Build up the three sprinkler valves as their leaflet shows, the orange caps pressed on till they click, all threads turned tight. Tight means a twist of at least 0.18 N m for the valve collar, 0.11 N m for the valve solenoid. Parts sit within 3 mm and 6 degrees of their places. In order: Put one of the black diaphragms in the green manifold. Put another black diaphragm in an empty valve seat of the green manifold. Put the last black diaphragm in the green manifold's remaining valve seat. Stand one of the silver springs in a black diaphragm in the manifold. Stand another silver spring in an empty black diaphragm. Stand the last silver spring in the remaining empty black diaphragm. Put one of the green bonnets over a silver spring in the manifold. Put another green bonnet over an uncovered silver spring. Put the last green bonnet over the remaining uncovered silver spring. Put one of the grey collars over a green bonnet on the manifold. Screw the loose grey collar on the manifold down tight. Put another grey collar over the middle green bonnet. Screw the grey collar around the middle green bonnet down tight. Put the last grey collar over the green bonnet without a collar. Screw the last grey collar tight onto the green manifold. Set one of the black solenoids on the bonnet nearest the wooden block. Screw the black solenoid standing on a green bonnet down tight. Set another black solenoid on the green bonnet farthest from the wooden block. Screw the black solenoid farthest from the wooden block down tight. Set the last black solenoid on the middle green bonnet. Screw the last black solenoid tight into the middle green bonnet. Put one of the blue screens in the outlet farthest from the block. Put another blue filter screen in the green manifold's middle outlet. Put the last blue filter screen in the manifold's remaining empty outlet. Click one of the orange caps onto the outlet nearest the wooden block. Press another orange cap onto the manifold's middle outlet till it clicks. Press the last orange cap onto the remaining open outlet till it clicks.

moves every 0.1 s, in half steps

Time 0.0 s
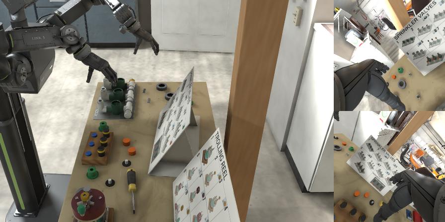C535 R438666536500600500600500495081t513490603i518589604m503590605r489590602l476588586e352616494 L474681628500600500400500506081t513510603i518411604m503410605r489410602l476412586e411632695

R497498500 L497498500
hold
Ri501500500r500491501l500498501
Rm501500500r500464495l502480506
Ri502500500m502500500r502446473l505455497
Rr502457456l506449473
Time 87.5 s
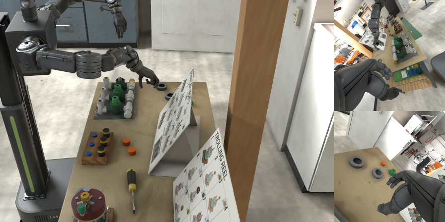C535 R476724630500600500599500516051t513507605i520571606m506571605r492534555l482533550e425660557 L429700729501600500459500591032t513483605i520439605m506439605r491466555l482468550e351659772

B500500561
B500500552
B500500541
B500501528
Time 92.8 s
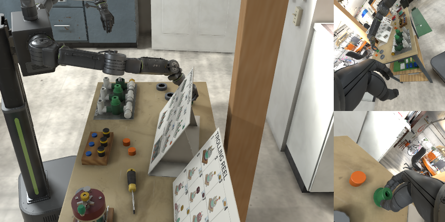C535 R526743628500600500600500495025t512518604i521556606m505556605r492533550l482533545e442675589 L412700745500600500443500582032t513483605i520439605m506439605r491466555l482468550e327659774

R471454509500480500500
R443442520500470500500r500501499l500501499
R413440531500462500500
R393444538500456500500t502515497i498491498m500495498r500501499l500501499e481454421 Le503498500
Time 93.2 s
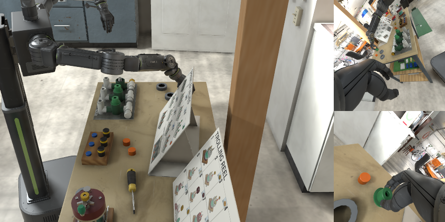C535 R519735630500600499600500509025t512518604i521556606m505556605r492534548l482534544e440670580 L412700745500600500443500582032t513483605i520439605m506439605r491466555l482468550e327659774

R381452544502454501500t502516496i498491497m500494497e479458430
R374458547502452501500t502517496i498490497r499501499
R371462547500452503500i499490497
R370466546500452503500
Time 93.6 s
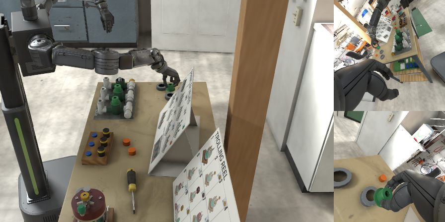C535 R501728638501600500594499533025t513518604i520556606m505555604r491535547l482535543e437664569 L412700745500600500443500582032t513483605i520439605m506439605r491466555l482468550e327659774

R369468547500452503500
R369470547500452503500
R369472547500452503500e488484479
R370476549500452503500e493482490
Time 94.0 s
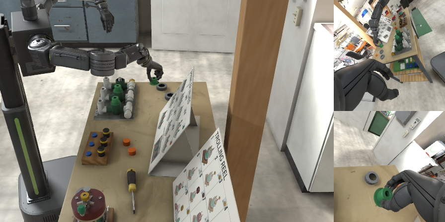C535 R480723645501600500582499557025t513518604i520556606m506555604r491535547l482535543e434661563 L412700745500600500443500582032t513483605i520439605m506439605r491466555l482468550e327659774

R369478550500452503500
R367482549500452503500
R367484549499452502500
R369490547499452502500
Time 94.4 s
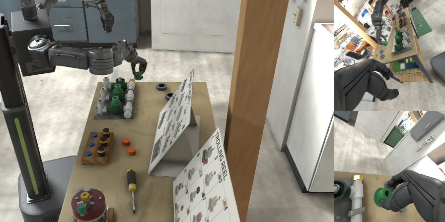C535 R460720653501600500565500576025t513518604i520556606m506555604r491535547l482535543e433659562 L412700745500600500443500582032t513483605i520439605m506439605r491466555l482468550e327659774

R371498547500452500500
R382506542502456501500e513498527
R409516533500464503500
R437520521500474503500
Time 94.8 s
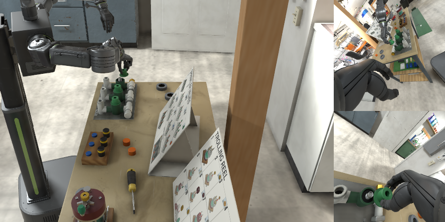C535 R442721660501600500545500589025t513518604i520556606m506555604r491535547l482535543e435659566 L412700745500600500443500582032t513483605i520439605m506439605r491466555l482468550e327659774

R466518510
hold
hold
hold
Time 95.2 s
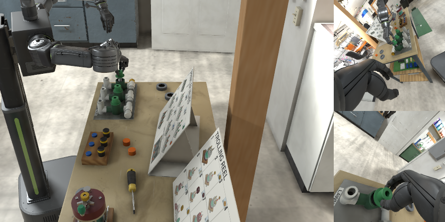C535 R438723662500600500540500592025t513518604i520556606m506555604r491535547l482535543e436660567 L412700745500600500443500582032t513483605i520439605m506439605r491466555l482468550e327659774

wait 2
R497500500
R497502500
R497504500
R497508500
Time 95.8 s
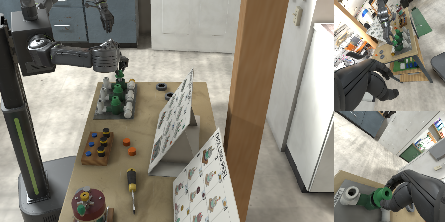C535 R437723662500600500540500592025t513518604i520556606m506555604r491535547l482535543e436660568 L412700745500600500443500582032t513483605i520439605m506439605r491466555l482468550e327659774

R498512499
R498514499
R498514499
R498514499
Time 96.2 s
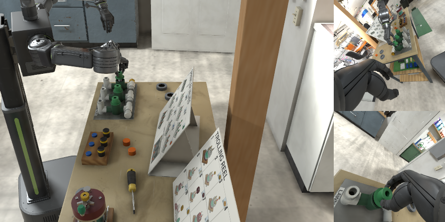C535 R437726662500600500540500592025t513518604i520556606m506555604r491535547l482535543e436662568 L412700745500600500443500582032t513483605i520439605m506439605r491466555l482468550e327659774

R498514499
R500516497
R500516497
R500514497
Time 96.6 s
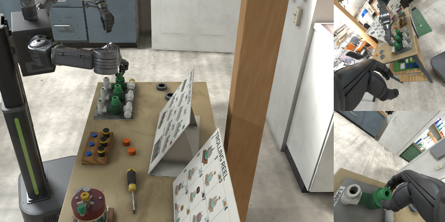C535 R437728662500600500540500592025t513518604i520556606m506555604r491535547l482535543e437663569 L412700745500600500443500582032t513483605i520439605m506439605r491466555l482468550e327659774

hold
R497504498m500495499r500501499
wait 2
R498500499500498500500t502512498i499493498m500496499
R498500499500496500500t500503500i500498500m500499500
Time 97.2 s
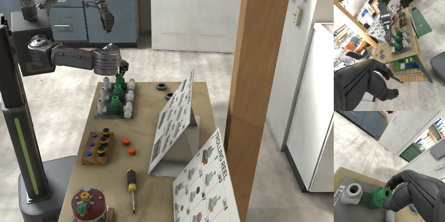C535 R437729662500600500539500592025t512518604i520556606m506556605r491536547l482535543e437664569 L412700745500600500443500582032t513483605i520439605m506439605r491466555l482468550e327659774

Rt500499500i500501500m500501500
R498498499500496500500t500499500i500501500m500502500
R497496498t500499500i500502500m500502500
R498492499t500498500i500503500m500503500
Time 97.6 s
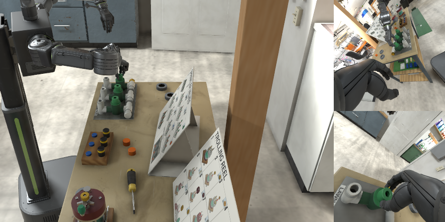C535 R437729662500600500538500593029t512516605i521558606m506558605r491536547l482535543e437664569 L412700745500600500443500582032t513483605i520439605m506439605r491466555l482468550e327659774

R498482499t500494500i500508500m500507500r500500501l500500501
R501468498501498498500t500490500i499513500m500512500r500500503l501498502
R514450498501496498500t500486500i499516500m500516500r500497504l500498505
R534438500500494500500t500484500i499517499m500518500r500498505l500499503
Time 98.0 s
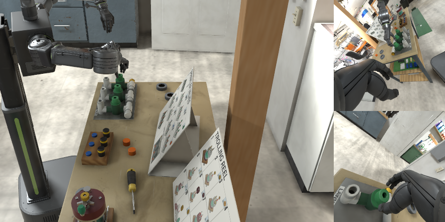C535 R438725662500600500537500593051t512506605i520571606m506570605r491535550l482533545e436661568 L412700745500600500443500582032t513483605i520439605m506439605r491466555l482468550e327659774

R568452502500492500500t500488500i500513499m500514500r500500502l500500502e497464500
R598476505500492500500t500494499r500500502l501500501e503478512
R620504506500492500500r500500502l501500501e509496524
R630520506500492500500l500500501e513512529
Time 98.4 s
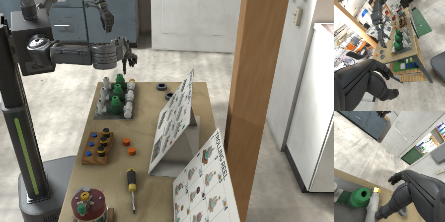C535 R451720663500600500532501595075t512495605i520583605m506583605r491534553l482533548e436657569 L411700745500600500443500582032t513483605i520439605m506439605r491466555l482468550e327658774

R631532504501492498500r500500502l500500501e518526540
R629538503501492498500r500500502l500500501
R626546503501492498500l500500501
R622554503501492498500
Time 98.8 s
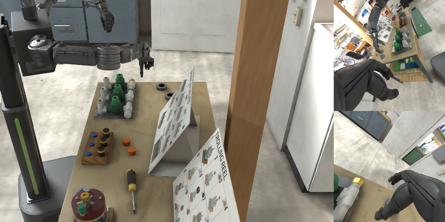C535 R472725664499600499528501596076t512495604i520583605m506583605r492534555l482533549e439662575 L412700745500600500443500582032t513483605i520439605m506439605r491466555l482468550e327659774

R612564503501492498500l501500501
R598568502
R570562502501494498500
R542550501
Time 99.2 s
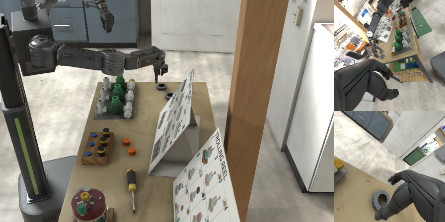C535 R489735665499600500524500597076t512495604i520584605m506583605r492534556l482533550e441673585 L412700745500600500443500582032t513483605i520439605m506439605r491466555l482468550e327659774

R518532499
hold
R500506497500500497500
hold
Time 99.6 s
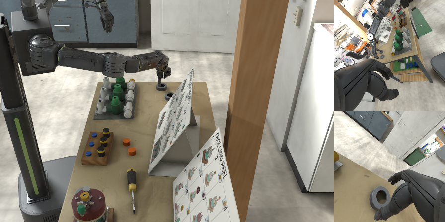C535 R491739665500600500523500597076t512495604i520583605m506583605r492534556l482533550e441676588 L412700745500600500443500582032t513483605i520439605m506439605r491466555l482468550e327659774

R498502499
hold
R498502499t500504500i500497500m499498500
R500512497t500506500i500494500m499495500
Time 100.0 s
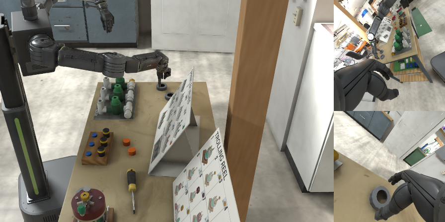C535 R491740665500600500523500597075t512496604i520583605m506583605r492534556l482533550e441676588 L412700745500600500443500582032t513483605i520439605m506439605r491466555l482468550e327659774

R500524497t500506500
R500534497t500506500i500495500m500495500
R498538499t500506500i500494500m500495500e498518513
R497530498t500506500i500494500m500495500
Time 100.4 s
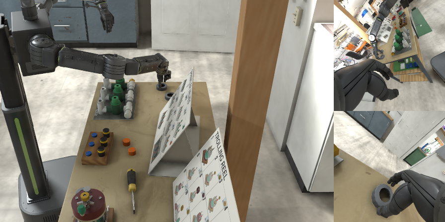C535 R492744665500600500523500597060t512504604i520575605m505577605r492534556l482533550e441679589 L412700745500600500443500582032t513483605i520439605m506439605r491466555l482468550e327659774

Rt500506500i500495500m500495500
Rt500501500i500499500m500495500
Rm500495500
Rt500504500i500497500m500499499
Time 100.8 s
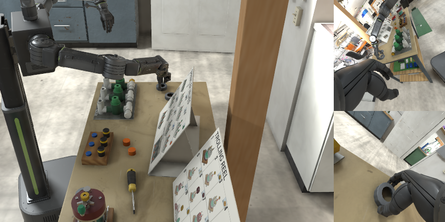C535 R492746665500600500523500597055t512505604i520573605m505572606r492534556l482533550e441680590 L411700745500600500443500582032t513483605i520439605m506439605r491466555l482468550e327659774

Rt501513500i500494500m500497499r500500498l500500499
Rt501520499i499491500m500493499l500500498
Rt501521498i499491500m500492499r500500497
Ri499489500m500491499l501500498
R498500499r500500498l501500498
R498498499r500500498
R497488498500498500500r500500498l500500498
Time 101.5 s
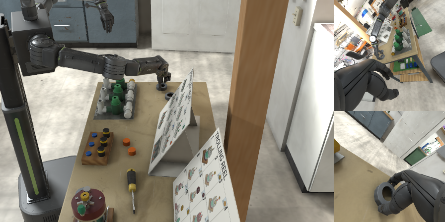C535 R492746665500600500523500597051t512508605i520572606m505572605r492534552l483533546e441680590 L412700745500600500443500582032t513483605i520439605m506439605r491466555l482468550e327659774

R492474497500494500500
R475450497500488500500r500500498l500500498
R455430494500480500500
R428420494500476500500
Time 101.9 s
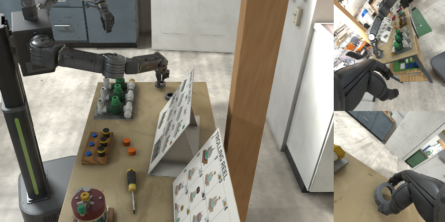C535 R489741665500600500517500598051t512508605i520572606m505572605r492533550l482533544e441676587 L412700745500600500443500582032t513483605i520439605m506439605r491466555l482468550e327659774

R410420491502472501500r500501498l500501499e493452445
R393428491502470501500
R385438490502470501500
R378448490499470502500
